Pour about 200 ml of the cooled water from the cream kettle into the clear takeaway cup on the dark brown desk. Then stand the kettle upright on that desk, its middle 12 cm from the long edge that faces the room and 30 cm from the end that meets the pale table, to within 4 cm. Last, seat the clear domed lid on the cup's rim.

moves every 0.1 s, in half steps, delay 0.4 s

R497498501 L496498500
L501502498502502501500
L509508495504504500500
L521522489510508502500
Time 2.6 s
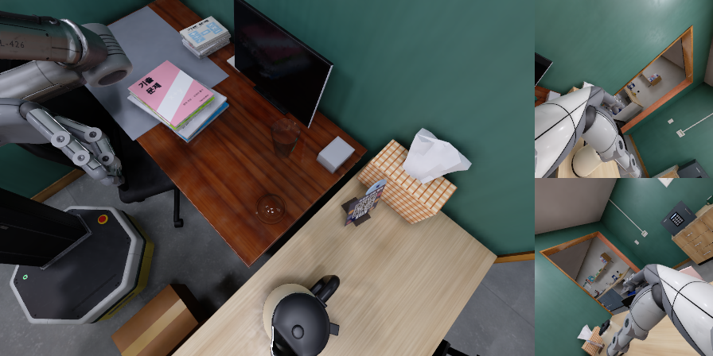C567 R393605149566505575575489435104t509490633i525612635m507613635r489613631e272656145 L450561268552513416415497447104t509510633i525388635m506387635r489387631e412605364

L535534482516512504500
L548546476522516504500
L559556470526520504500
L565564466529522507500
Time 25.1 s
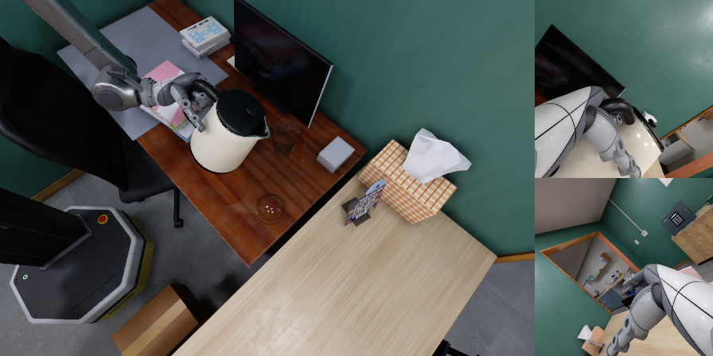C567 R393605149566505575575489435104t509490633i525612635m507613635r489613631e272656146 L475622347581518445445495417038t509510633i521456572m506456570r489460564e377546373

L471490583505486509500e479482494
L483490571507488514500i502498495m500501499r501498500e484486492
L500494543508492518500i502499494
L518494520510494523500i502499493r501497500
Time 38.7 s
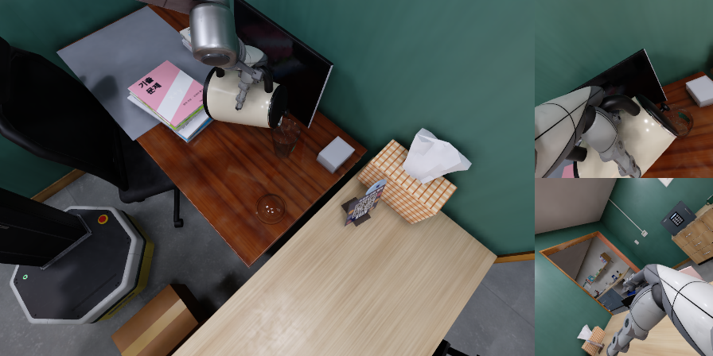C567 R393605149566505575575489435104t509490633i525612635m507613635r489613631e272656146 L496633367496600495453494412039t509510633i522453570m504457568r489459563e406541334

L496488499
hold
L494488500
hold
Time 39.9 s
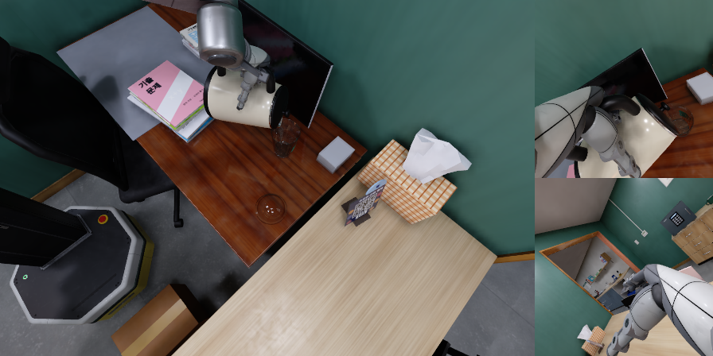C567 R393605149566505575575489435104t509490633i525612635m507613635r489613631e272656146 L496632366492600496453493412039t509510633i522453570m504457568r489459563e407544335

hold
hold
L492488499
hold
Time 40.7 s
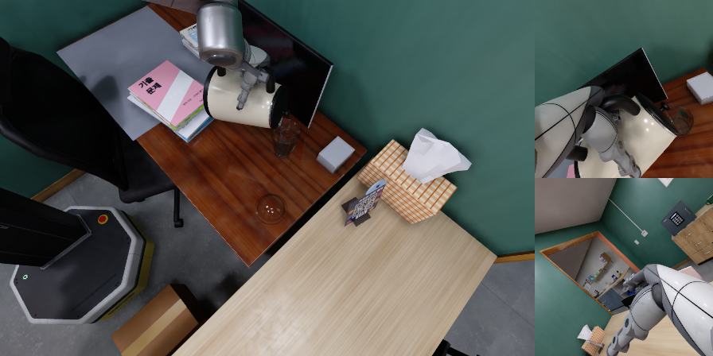C567 R393605149566505575575489435104t509490633i525612635m507613635r489613631e272656146 L496632366492600496453493412039t509510633i522453570m504457568r489459563e407543335

hold
hold
hold
hold
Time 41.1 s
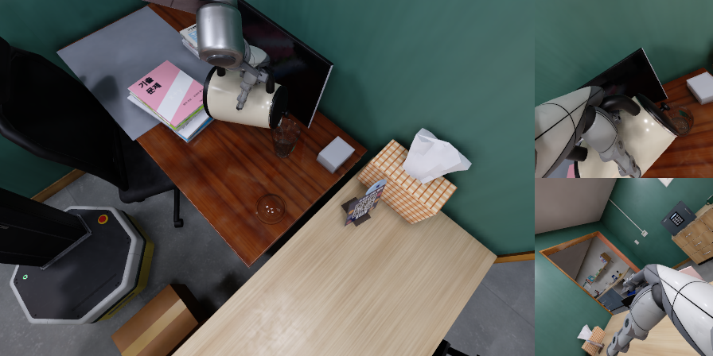C567 R393605149566505575575489435104t509490633i525612635m507613635r489613631e272656146 L496632366492600496453493412039t509510633i522453570m504457568r489459563e407543335

hold
hold
hold
hold
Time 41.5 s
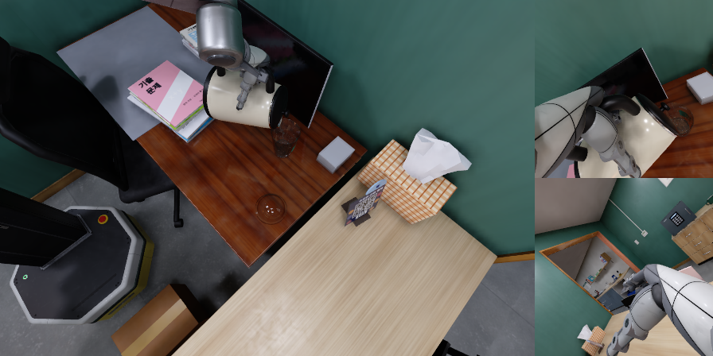C567 R393605149566505575575489435104t509490633i525612635m507613635r489613631e272656146 L496632366492600496453493412039t509510633i522453570m504457568r489459563e407543335

hold
hold
hold
hold
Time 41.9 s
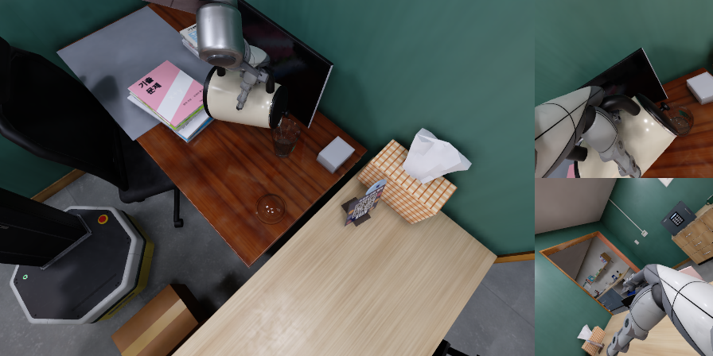C567 R393605149566505575575489435104t509490633i525612635m507613635r489613631e272656146 L496632366492600496453493412039t509510633i522453570m504457568r489459563e407543335

hold
hold
hold
hold
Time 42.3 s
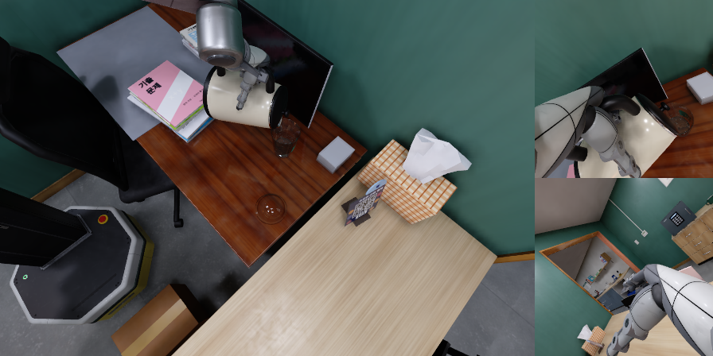C567 R393605149566505575575489435104t509490633i525612635m507613635r489613631e272656146 L496632366492600496453493412039t509510633i522453570m504457568r489459563e407543335

hold
hold
hold
hold
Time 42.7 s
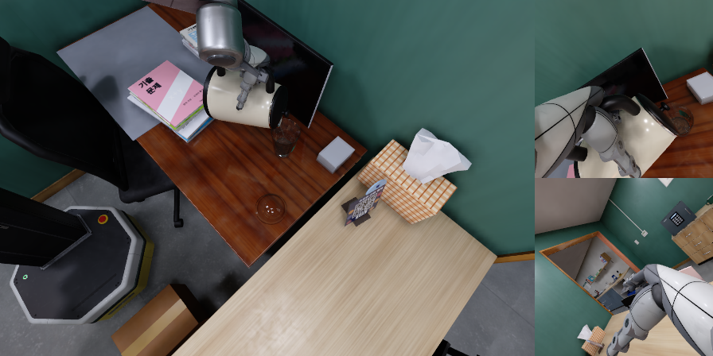C567 R393605149566505575575489435104t509490633i525612635m507613635r489613631e272656146 L496632366492600496453493412039t509510633i522453570m504457568r489459563e407543335

hold
hold
hold
hold
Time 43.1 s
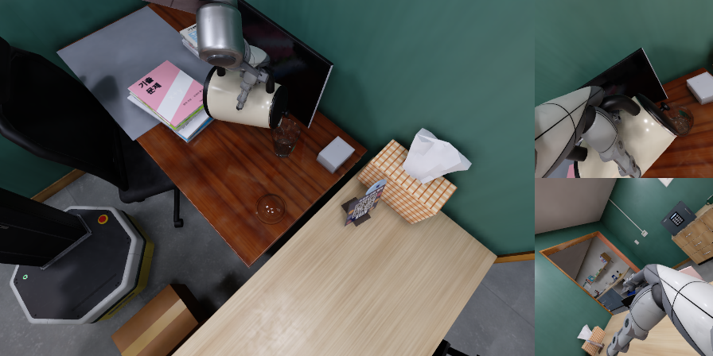C567 R393605149566505575575489435104t509490633i525612635m507613635r489613631e272656146 L496632366492600496453493412039t509510633i522453570m504457568r489459563e407543335

hold
hold
hold
hold
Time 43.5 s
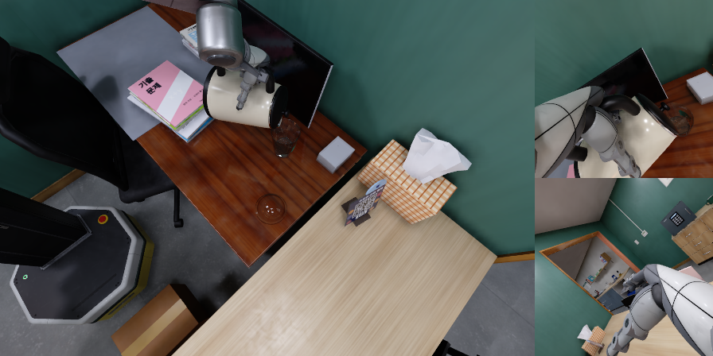C567 R393605149566505575575489435104t509490633i525612635m507613635r489613631e272656146 L496632366492600496453493412039t509510633i522453570m504457568r489459563e407543335

hold
hold
hold
hold
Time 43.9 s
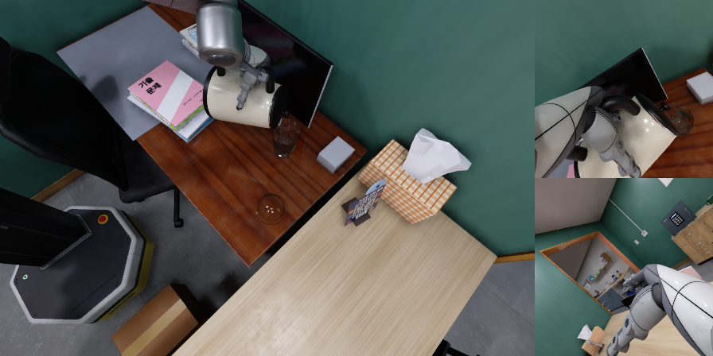C567 R393605149566505575575489435104t509490633i525612635m507613635r489613631e272656146 L496632366492600496453493412039t509510633i522453570m504457568r489459563e407543335

hold
hold
hold
hold
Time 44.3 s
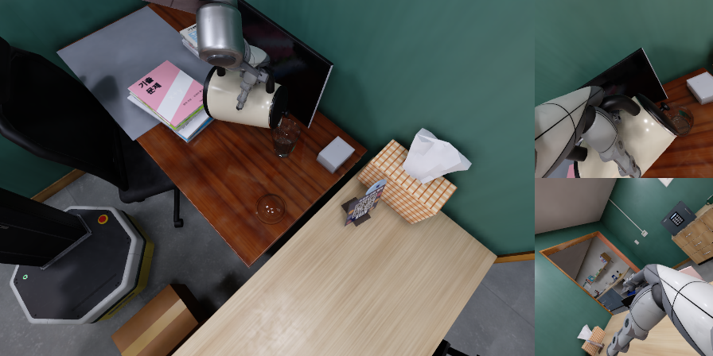C567 R393605149566505575575489435104t509490633i525612635m507613635r489613631e272656146 L496632366492600496453493412039t509510633i522453570m504457568r489459563e407543335

hold
hold
hold
hold
